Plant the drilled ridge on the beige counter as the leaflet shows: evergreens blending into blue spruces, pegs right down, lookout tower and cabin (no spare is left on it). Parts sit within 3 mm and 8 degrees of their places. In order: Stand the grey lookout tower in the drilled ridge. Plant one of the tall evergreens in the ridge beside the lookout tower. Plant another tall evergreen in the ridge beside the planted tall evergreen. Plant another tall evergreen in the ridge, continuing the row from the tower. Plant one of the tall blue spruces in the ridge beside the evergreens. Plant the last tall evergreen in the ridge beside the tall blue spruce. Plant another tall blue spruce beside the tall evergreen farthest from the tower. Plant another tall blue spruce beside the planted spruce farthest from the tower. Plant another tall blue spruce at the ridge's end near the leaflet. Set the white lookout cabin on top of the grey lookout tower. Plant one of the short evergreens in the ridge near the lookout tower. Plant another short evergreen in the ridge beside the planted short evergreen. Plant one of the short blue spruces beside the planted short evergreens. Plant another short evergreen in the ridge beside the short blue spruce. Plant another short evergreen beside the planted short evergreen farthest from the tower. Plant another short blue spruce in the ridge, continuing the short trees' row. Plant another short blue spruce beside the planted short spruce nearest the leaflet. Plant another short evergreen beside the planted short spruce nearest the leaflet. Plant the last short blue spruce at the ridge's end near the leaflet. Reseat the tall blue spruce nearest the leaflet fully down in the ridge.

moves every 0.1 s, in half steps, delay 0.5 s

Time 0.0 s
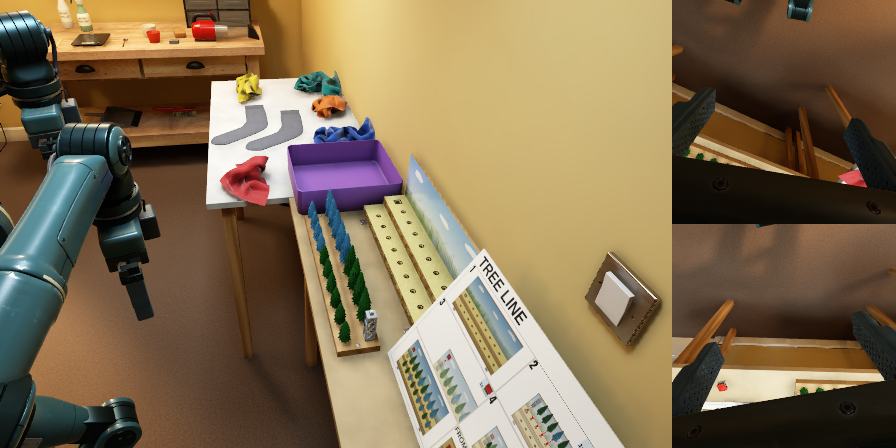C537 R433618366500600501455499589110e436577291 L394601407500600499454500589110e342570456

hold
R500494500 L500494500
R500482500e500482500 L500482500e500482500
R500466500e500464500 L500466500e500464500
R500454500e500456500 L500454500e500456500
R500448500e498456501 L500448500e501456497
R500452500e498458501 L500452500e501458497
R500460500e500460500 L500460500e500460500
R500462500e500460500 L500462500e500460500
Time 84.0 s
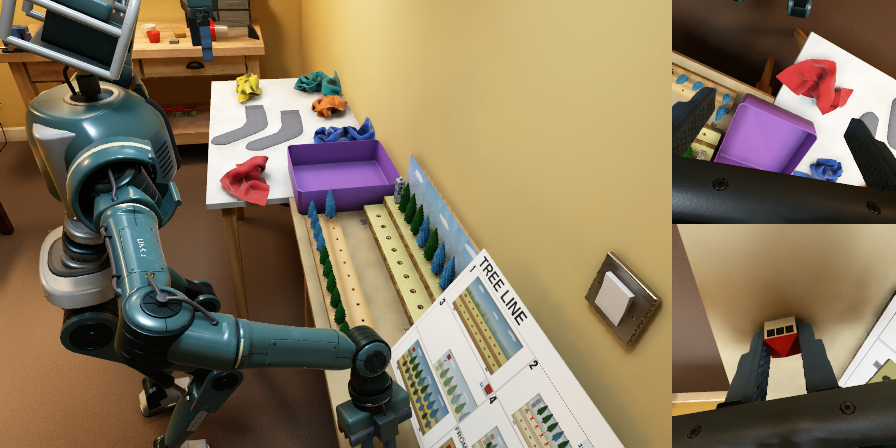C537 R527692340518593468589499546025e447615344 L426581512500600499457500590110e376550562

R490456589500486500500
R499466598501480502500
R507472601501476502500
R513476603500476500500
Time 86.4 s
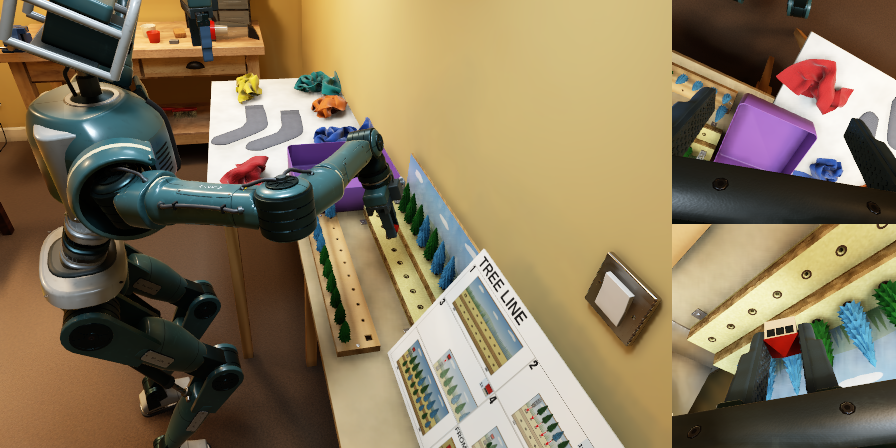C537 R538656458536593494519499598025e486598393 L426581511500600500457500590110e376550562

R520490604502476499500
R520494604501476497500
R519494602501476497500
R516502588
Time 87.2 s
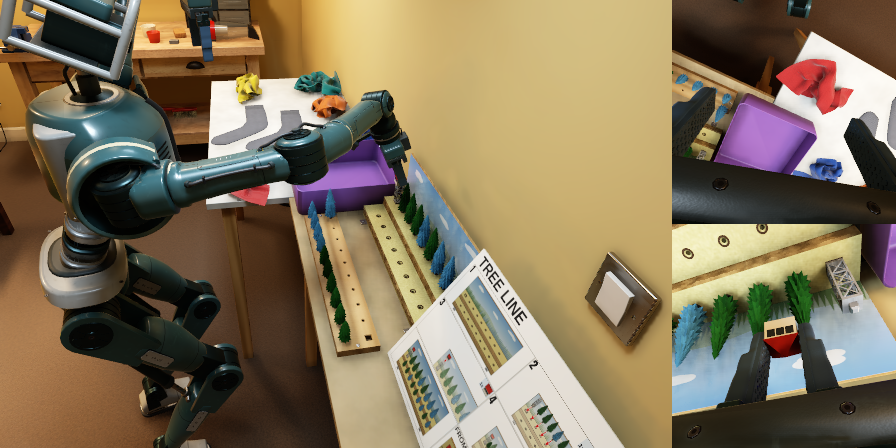C537 R546651504536593508482498598025e487600435 L426581512500600500457500590110e376550562

R504510503
hold
hold
hold
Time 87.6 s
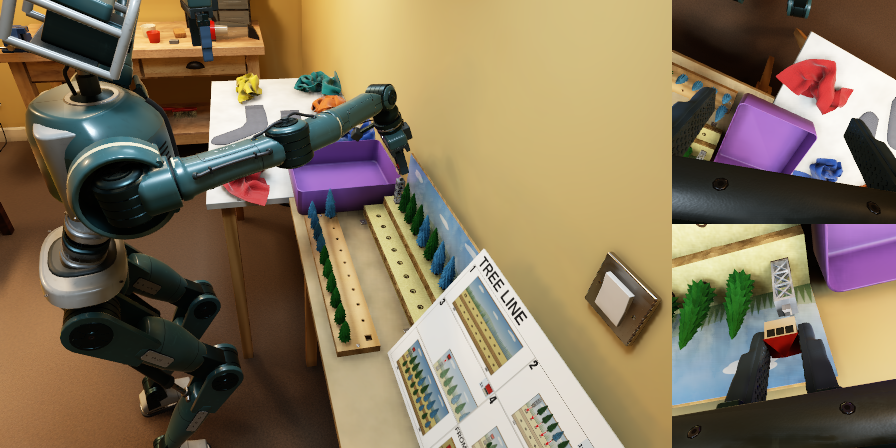C537 R548654516536593509480498598025e479605454 L426581512500600499457500590110e376550562

hold
R502510499
R500518500
R500520500
R500516500
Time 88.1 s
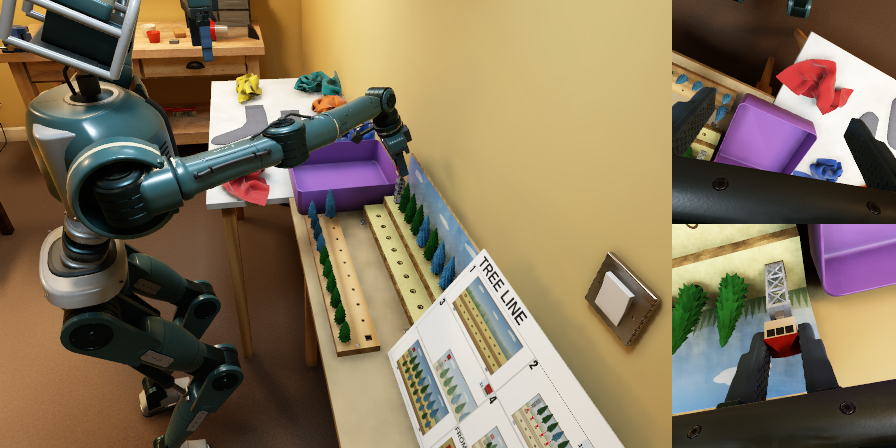C537 R549656516537593509480498598025e478606455 L426581511500600499457500590110e376550562

R500512500
R500510500
R500506500
hold
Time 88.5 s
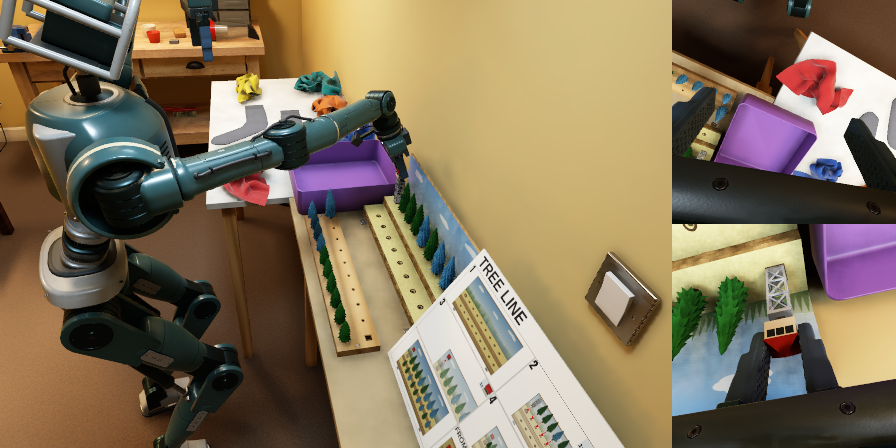C537 R549659516537593509480498598025e479608455 L426581512500600499457500590110e376550562

hold
hold
R500502500500500500508
hold
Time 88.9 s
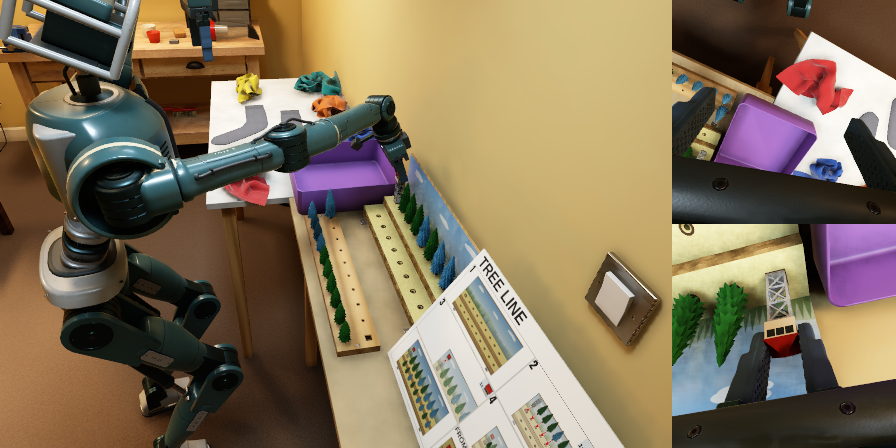C537 R549661516537593509480498598025e479609455 L426581511500600499457500590110e376550562

hold
hold
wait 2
R490484498
R475468494
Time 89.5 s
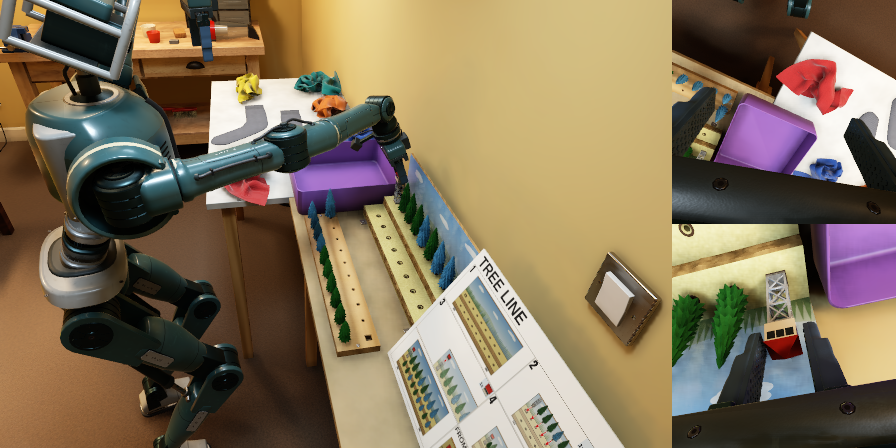C537 R549661516537593509480498598033e479609455 L426581512500600499457500590110e376550562

R454460489
R436460483499498503500
R428474462
R427494438499500503500
R430510421500500504500
R435518414498498505500
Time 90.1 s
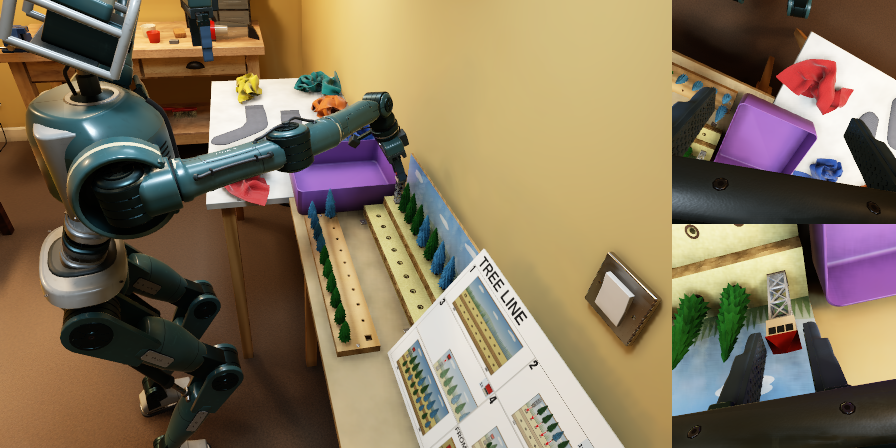C537 R545656515537592509480498598033e483603446 L426581512500600499457500590110e376550562

R438522410498498505500e505490402
R440524409
R442524408500500504500
R444528409498500505500
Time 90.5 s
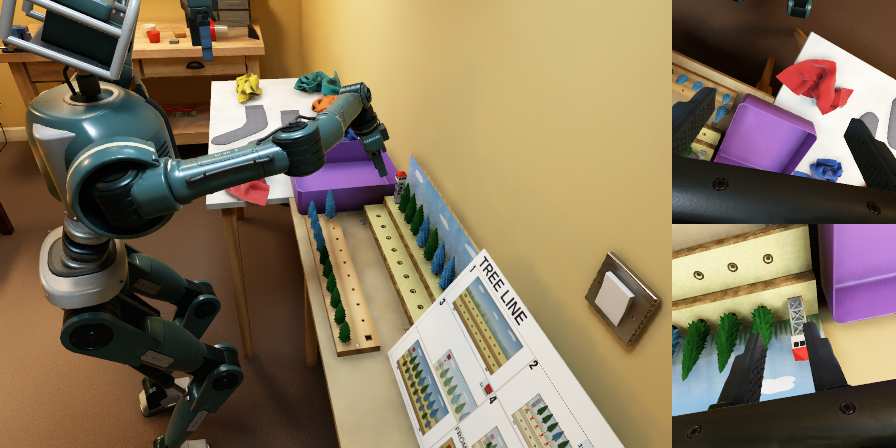C537 R529652505536593509479499598033e488597425 L426581512500600499457500590110e376550562

R445532411498498505500
R446536413498498505500
R451544419
R460552433499500503500
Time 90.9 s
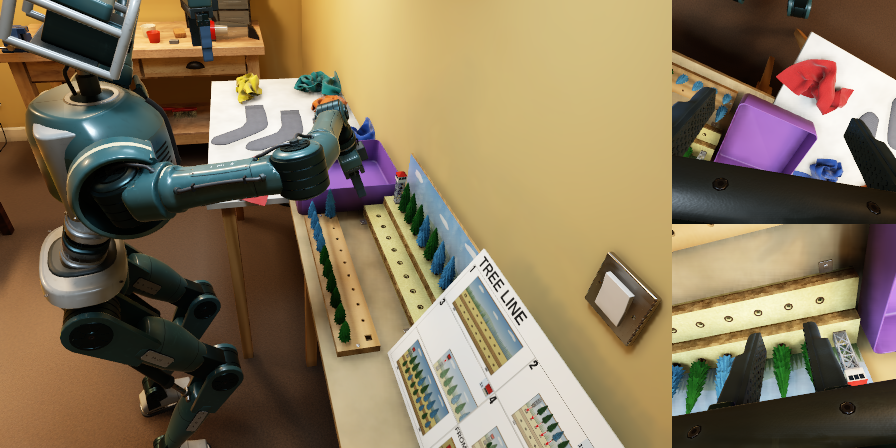C537 R516656486534594509478498598033e488596403 L426581512500600499457500590110e376550562

R474548457
R489536481499500503500
R496522495
hold
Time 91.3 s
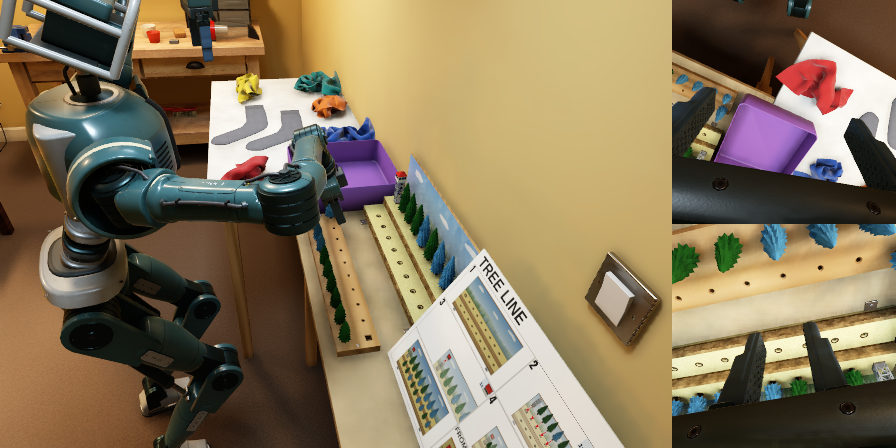C537 R504663466531595509477498597033e484600385 L426581511500600499457500590110e376550562

hold
hold
R502516499
R502534499e504508507
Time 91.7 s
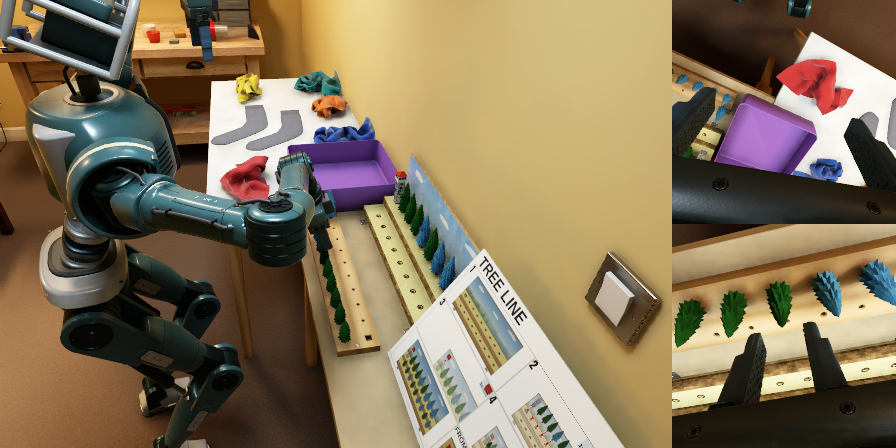C537 R499673458530595509477498597033e482604380 L426581512500600499457500590110e376550562

R500544500e505510511
R499542503500500500497
R498534501
R500522500502500499497
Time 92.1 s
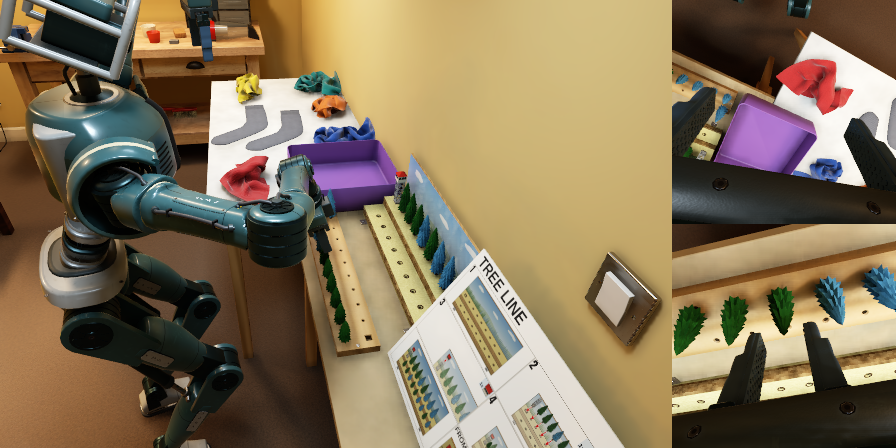C537 R499674458530595508477498597033e482605380 L426581512500600499457500590110e376550562

R502510499502500499497
R499504498500500500497
R500500500500500500497
R500500500500500500497
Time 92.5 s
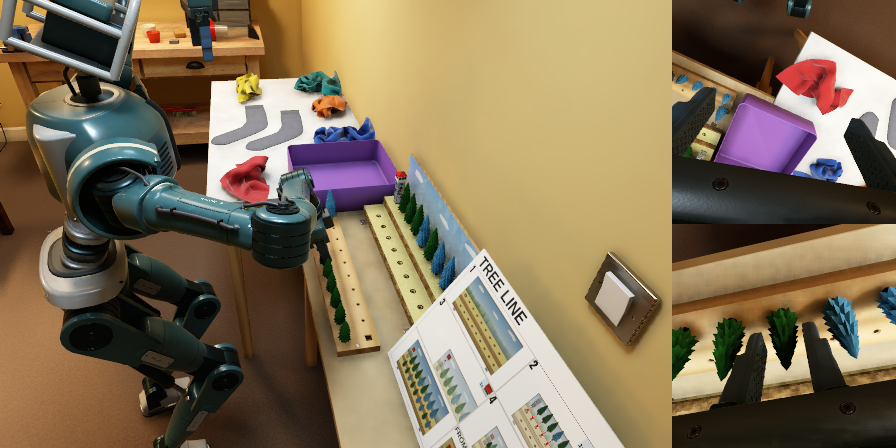C537 R499683459530595508478499597030e484607382 L426581512500600499457500590110e376550562

R500500500500500500497
hold
R500500500500500500497
hold
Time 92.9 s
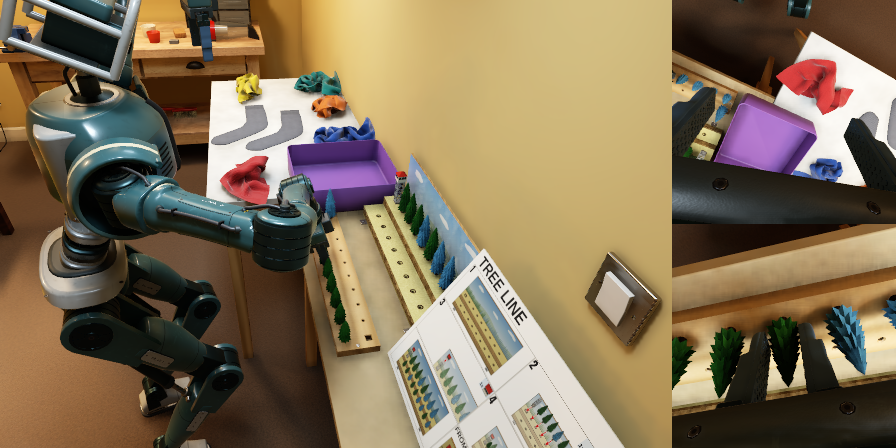C537 R499685458530595509477498597024e483608382 L426581512500600499457500590110e376550562

hold
R500490500
R500480500
R500470500
R505462502
R522456509500498500500
R543458519
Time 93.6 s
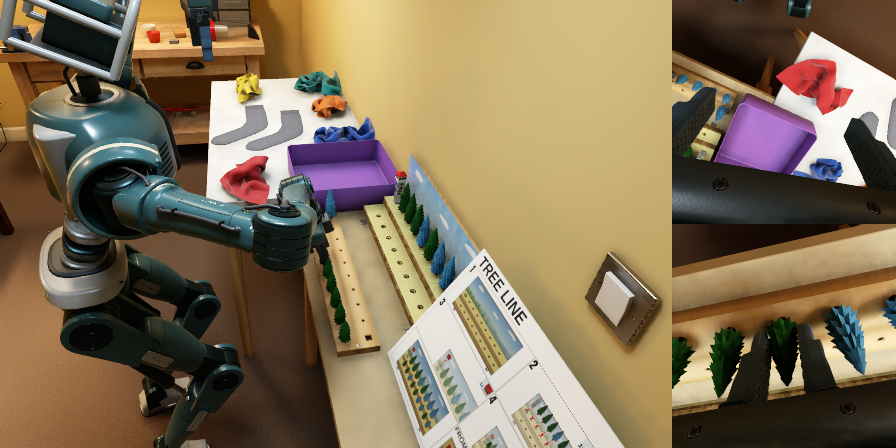C537 R499684459530595509477498597023e483608382 L426581512500600499457500590110e376550562

R557470543500496500500
R561482566
R559490580500496500500e525490583
R557494585500496500500
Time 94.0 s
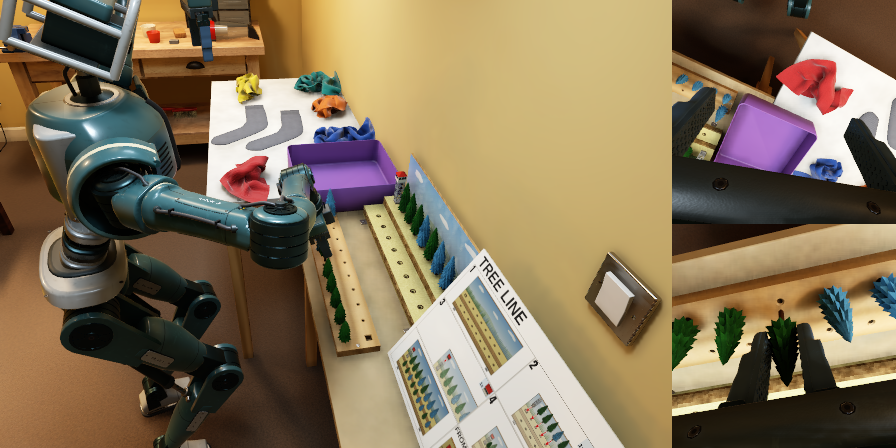C537 R501676459530595509477498597023e483605381 L426581511500600499457500590110e376550562

R557496588499496498500
R553498590499496498500
R553500590502496499500
R552502588502496499500
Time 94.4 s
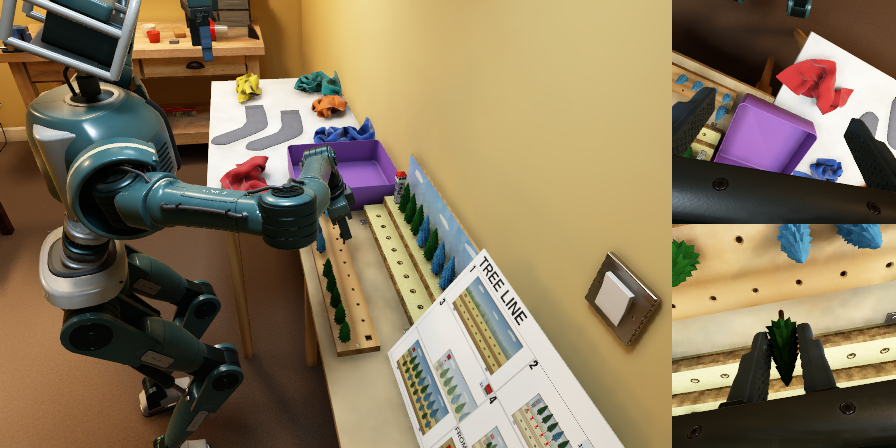C537 R514671472529595510474498597023e487602394 L426581512500600500457500590110e376550562

R549506581
R541512571501498497500
R526516545501498497500
R512518521
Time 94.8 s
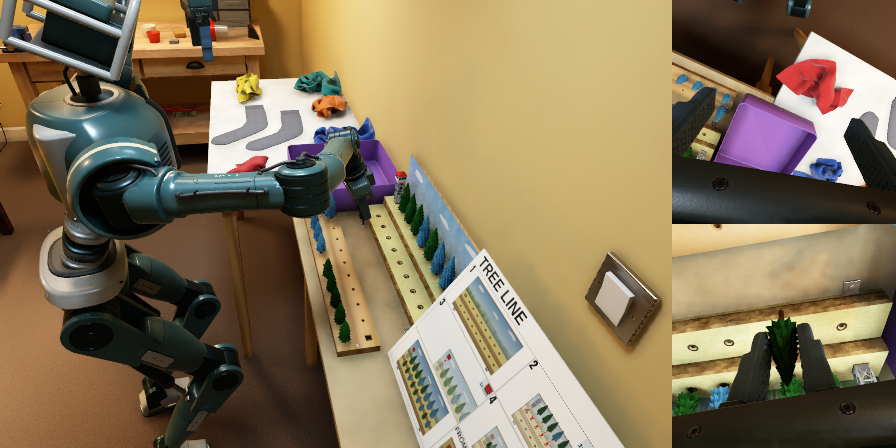C537 R526670492529595510472498596023e490604415 L426581512500600500457500590110e376550562

R505512506
hold
hold
hold
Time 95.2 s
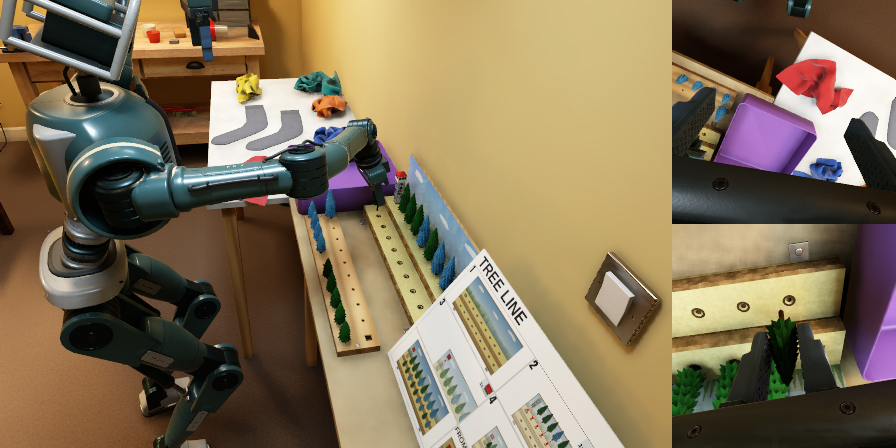C537 R535673507529595511470498595023e488609432 L426581512500600499457500590110e376550562

R499514498
R499528498
R500530500
R501526502
R500520500
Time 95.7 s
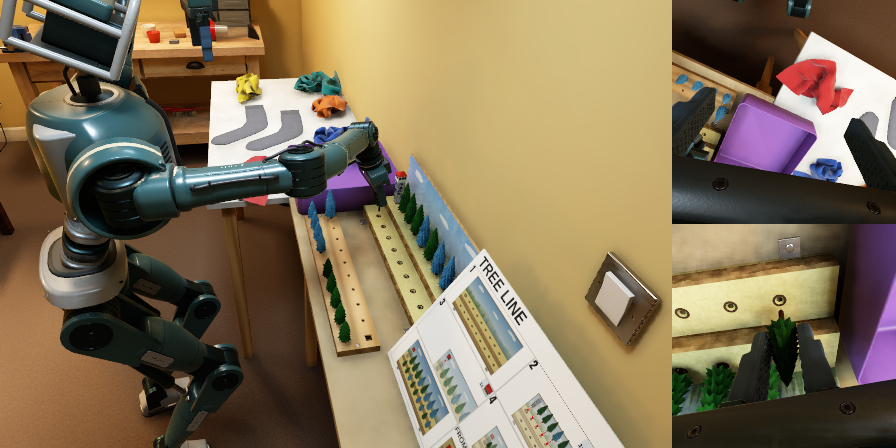C537 R535674507529595511470498595023e488610433 L426581512500600499457500590110e376550562

R500514500
R500508500
hold
hold
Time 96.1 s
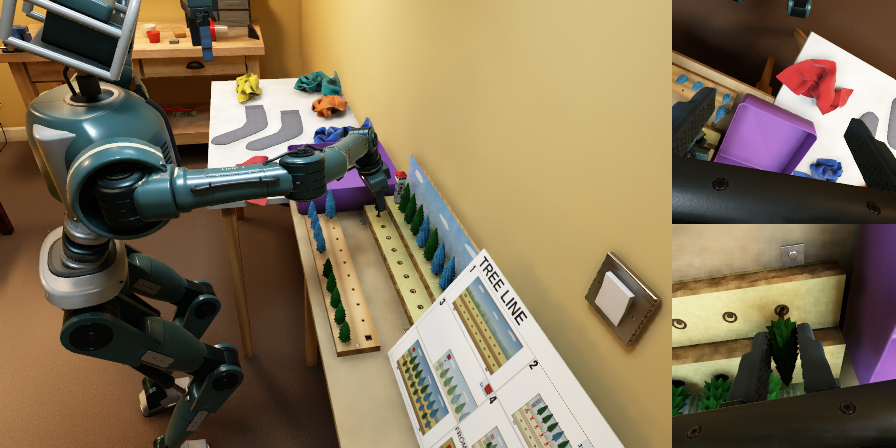C537 R535679507529595511470498595023e488613434 L426581512500600499457500590110e376550562

R500502500500500500508
hold
R500502500
hold
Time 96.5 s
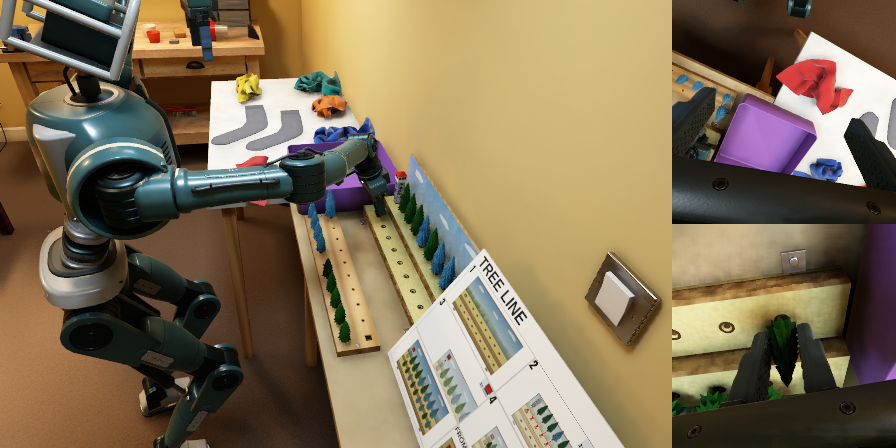C537 R535682507530595511470498595023e488614434 L426581511500600499457500590110e376550562

hold
hold
R491488495
R479472493
R457458485
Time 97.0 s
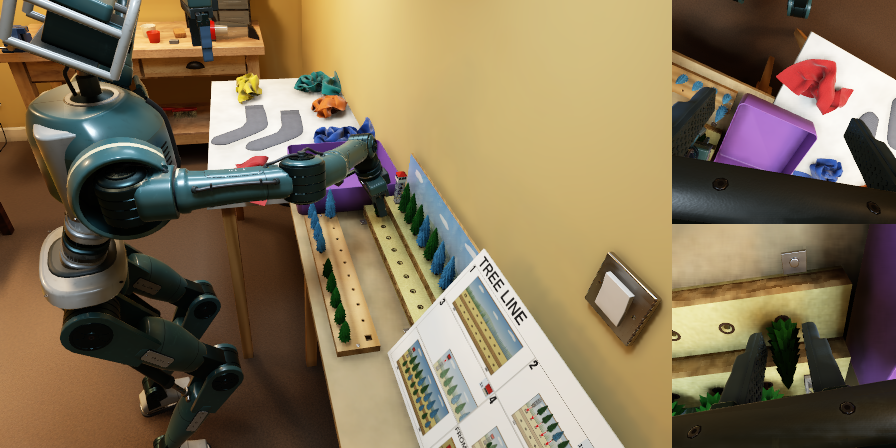C537 R535682507530595511470498595031e488614434 L426581512500600499457500590110e376550562

R438454474500502500500
R438462455500504500500
R445472433499504503500
R453480418499504503500e501468415
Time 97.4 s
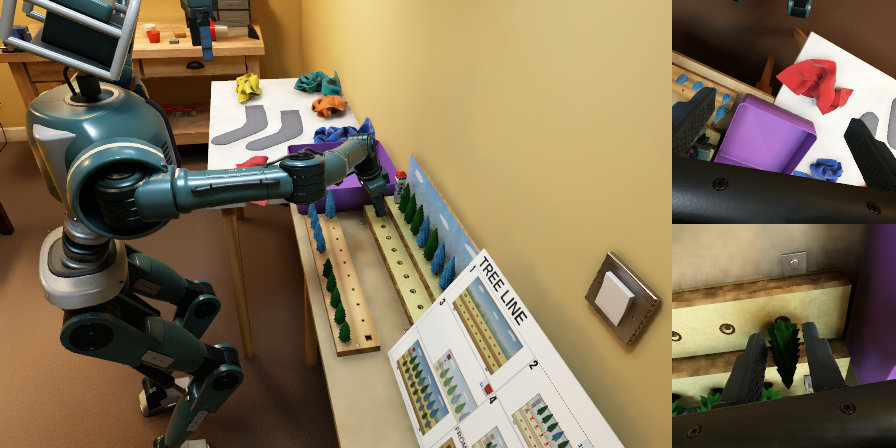C537 R534680507530595512470498595031e488612432 L426581512500600499457500590110e376550562

R459484411
R463486407498504501500
R466488403
R468490402499504503500
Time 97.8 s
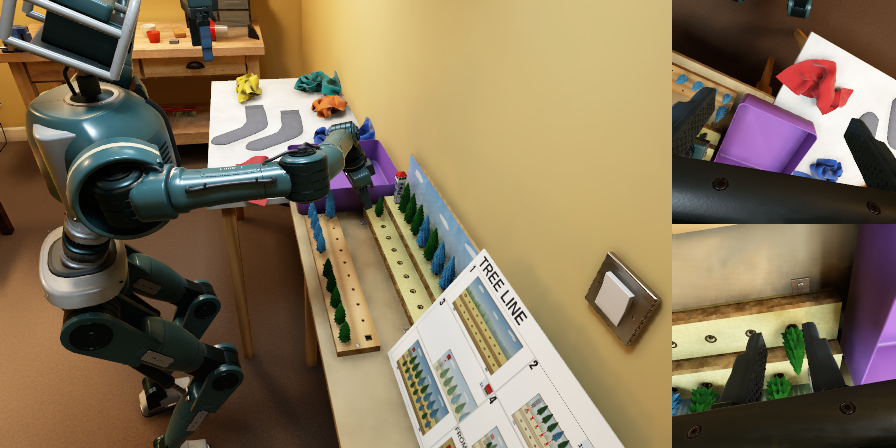C537 R521671499530595511471498596031e490604418 L426581512500600499457500590110e376550562

R469492404499504503500
R469496404498504501500
R469504406498504501500
R473518418500504500500
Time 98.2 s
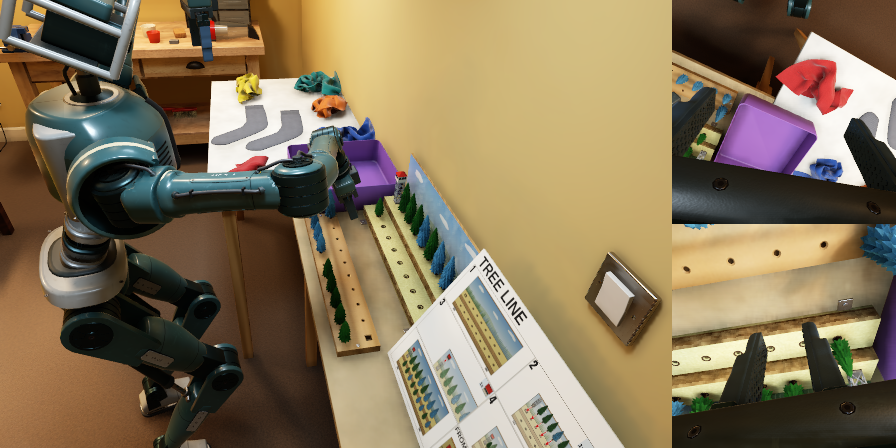C537 R513667480530595510474498596031e488600398 L426581512500600499457500590110e376550562

R479530435
R488532461499502503500
R495526485
R498514496
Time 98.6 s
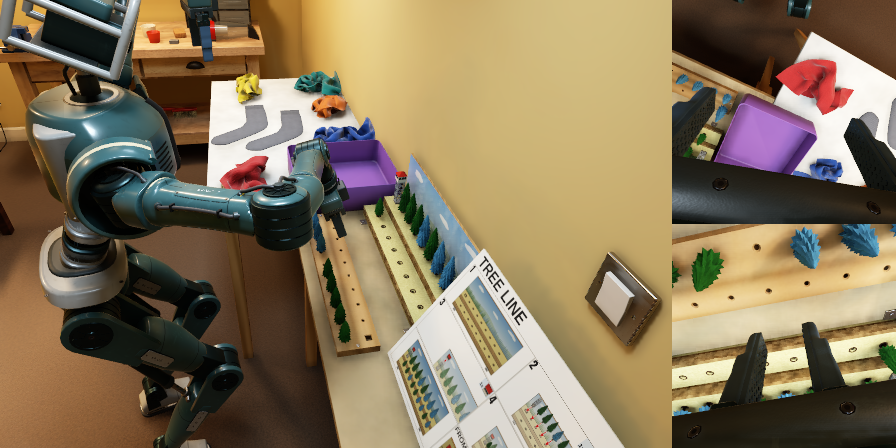C537 R506666459530595509476498597031e480601377 L426581512500600499457500590110e376550562

R500504500
hold
hold
R502516499
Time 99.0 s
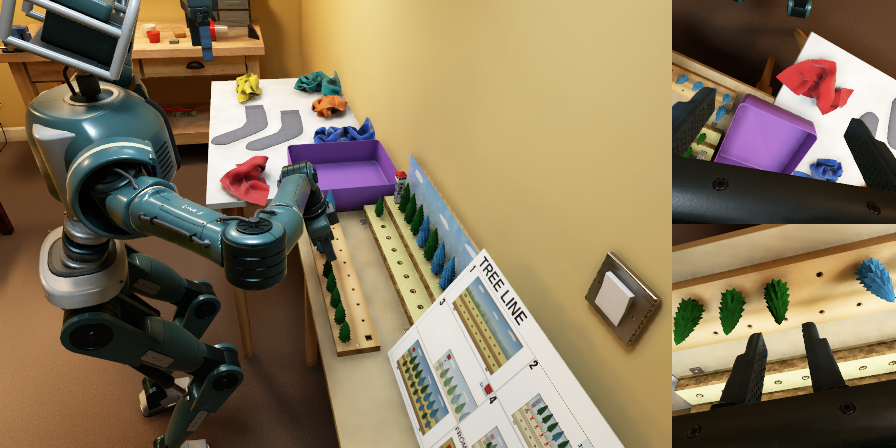C537 R502672447530595509478498598031e475605369 L426581511500600499457500590110e376550562

R502534499
R500544500
R500542500499500498497e508506512
R498534501
R501522502500500500497
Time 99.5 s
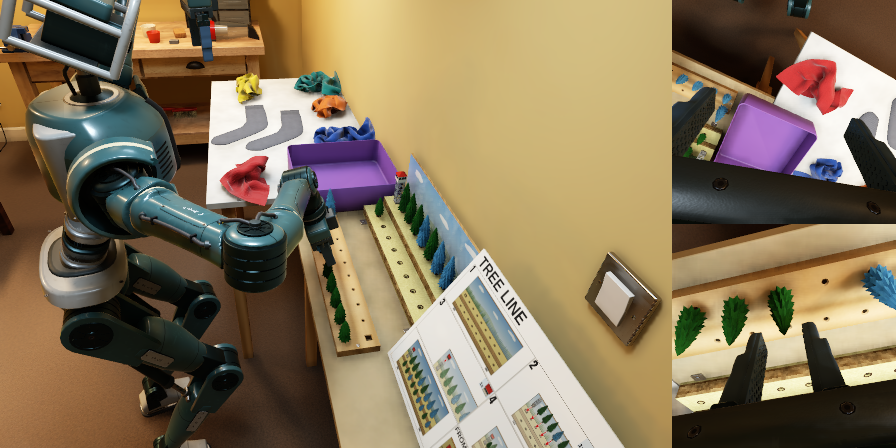C537 R502673447530595508478498598031e476606369 L426581512500600499457500590110e376550562

R500512500501500502497
hold
R499500498500500500497
hold
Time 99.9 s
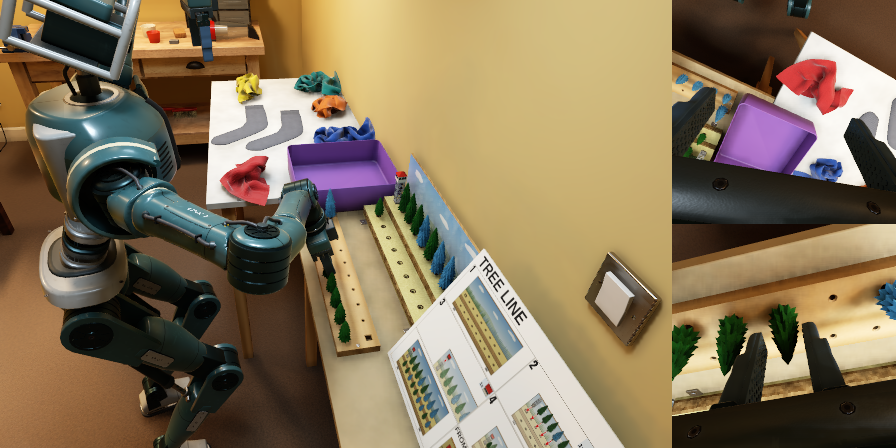C537 R502682447530595508478499598028e477608371 L426581512500600499457500590110e376550562

R500500500500500500497
hold
hold
R500490500
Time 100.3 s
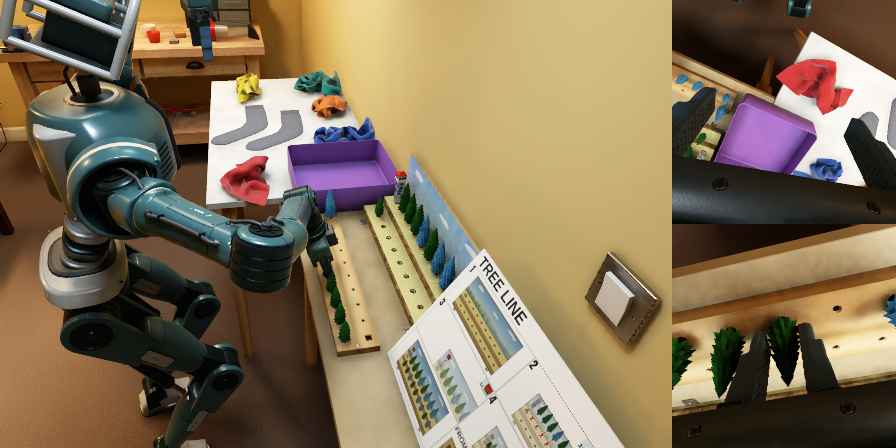C537 R502684447530595508478498598024e477608371 L426581512500600499457500590110e376550562

R500480500
R500470500
R505462502500500500497
R524456508
R545458518500498500500
R557470543500496500500
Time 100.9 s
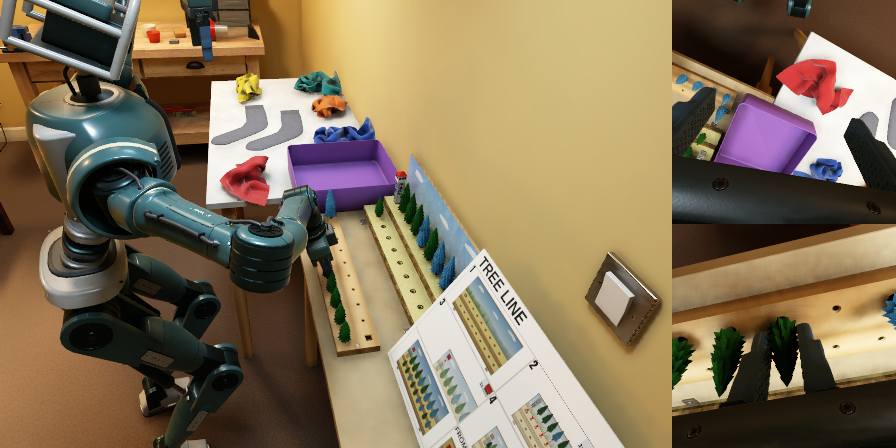C537 R502683447530595508478498598023e477608371 L426581512500600499457500590110e376550562

R561482566500496500500
R559490580500496500500
R557494584499496498500e535488590
R556496586499496498500
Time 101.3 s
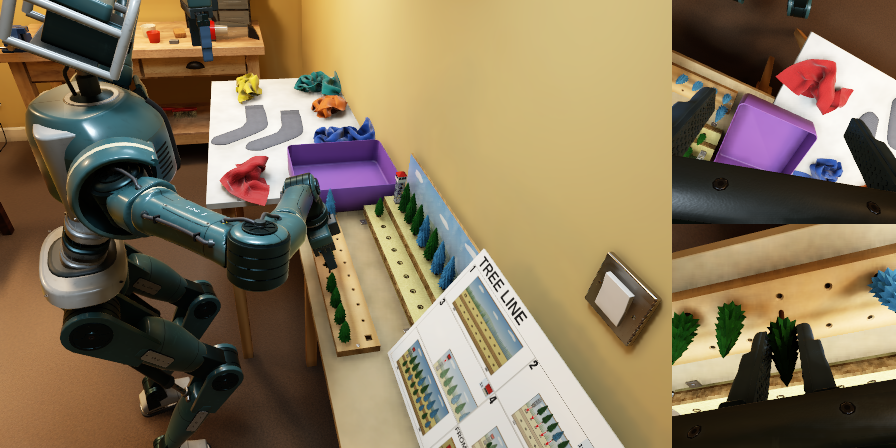C537 R505674448530595509478498598023e477605371 L426581511500600499457500590110e376550562

R554496587502496499500
R553500590502496499500
R552502588499496498500
R549506581499494498500
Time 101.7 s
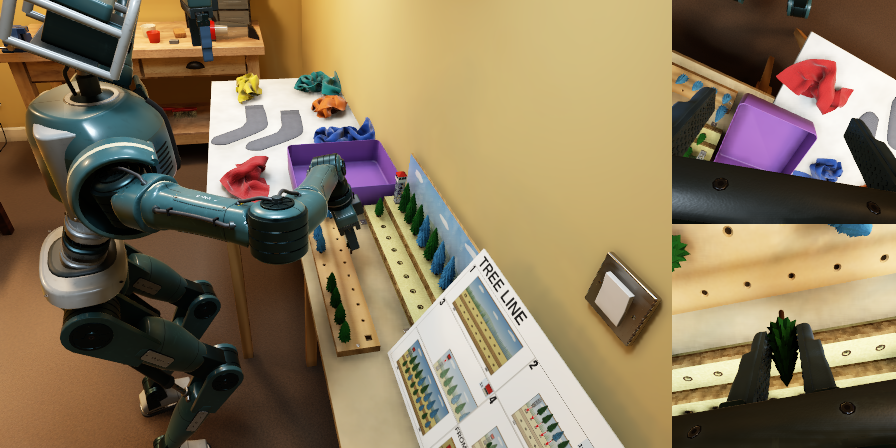C537 R518671463529595509475498597023e486602389 L426581512500600500457500590110e376550562

R541510569502496499500
R526516545502498499500
R514518520
R506514504
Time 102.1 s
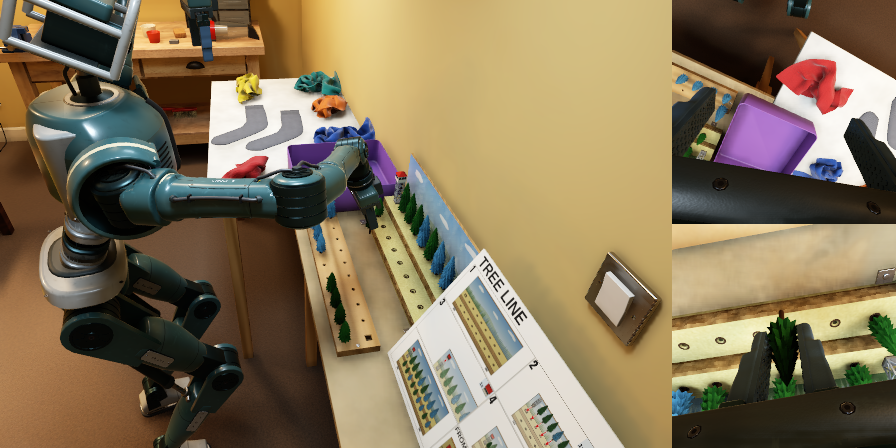C537 R530670482529595510472498596023e490604410 L426581511500600500457500590110e376550562

hold
R500500500
hold
R500502500
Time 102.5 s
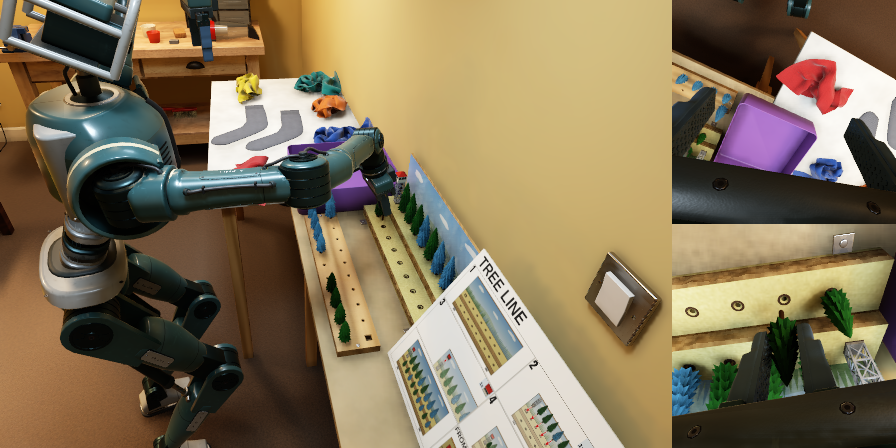C537 R537673495528595511470498595023e490608422 L426581512500600499457500590110e376550562

R500512500
R500524500
R500528500
R499526498
R500520500
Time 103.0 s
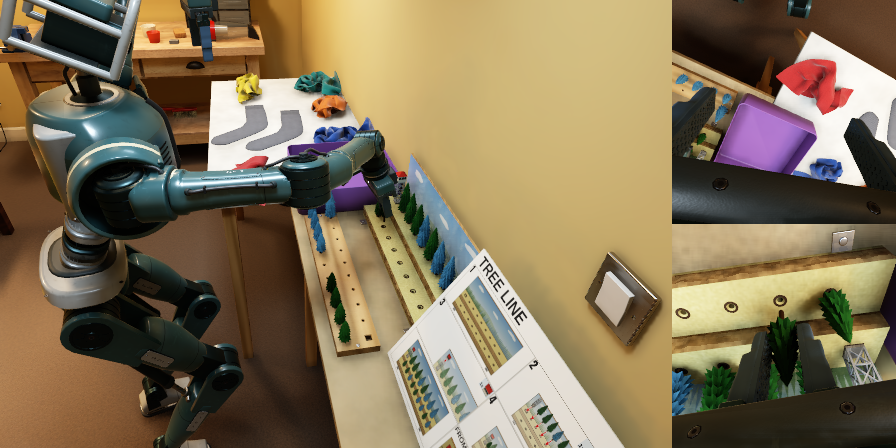C537 R538674495529595511470498595023e490608422 L426581512500600499457500590110e376550562

R500514500
R500508500
hold
hold
